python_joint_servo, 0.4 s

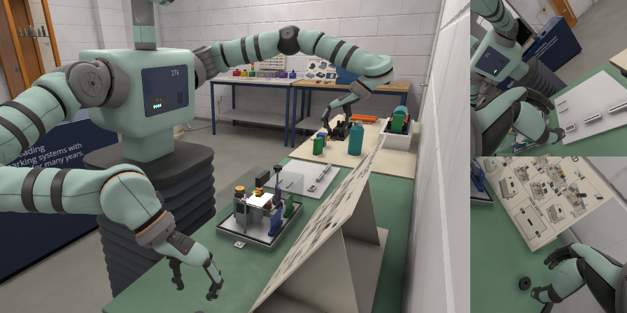R joints 14 72 -22 112 72 -60 38, 447 -355 81, 0 0 -100, 97 26 0, 43, tips 12 11 104, 20 67 105, 6 67 105. L joints 106 42 -137 47 -153 -128 -113, 511 300 213, 0 0 -100, 95 32 0, 35, tips 13 -15 104, 20 -63 106, 6 -63 105. Torso joints 315. Base. Camera 715 -652 469, -49 80 -36, 85 52 -2
right.servo_j([0.247, 1.251, -0.384, 1.952, 1.264, -1.049, 0.664])
right.gripper.move(0.043)
right.move_thumb(0.012, 0.011, 0.104)
right.move_index(0.020, 0.067, 0.105)
right.move_middle(0.006, 0.067, 0.105)
left.servo_j([1.846, 0.741, -2.397, 0.816, -2.678, -2.231, -1.972])
left.gripper.move(0.035)
left.move_thumb(0.013, -0.015, 0.104)
left.move_index(0.020, -0.063, 0.106)
left.move_middle(0.006, -0.063, 0.105)
torso.move(0.315)
base.move(0.000, 0.000, 0.000)

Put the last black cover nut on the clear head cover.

right.servo_j([0.241, 1.228, -0.396, 1.934, 1.238, -1.034, 0.651])
right.gripper.move(0.036)
right.move_thumb(0.013, 0.020, 0.104)
right.move_index(0.020, 0.064, 0.105)
right.move_middle(0.006, 0.064, 0.105)
left.move_thumb(0.013, -0.016, 0.105)
